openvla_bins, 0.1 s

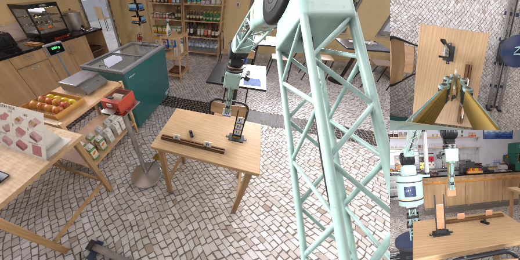R 205 -136 1006, -1 73 68, -31 65 -70, 5. Base. Camera 880, 0 -73 -68

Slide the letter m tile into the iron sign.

144 118 124 128 128 128 0 128 128 128
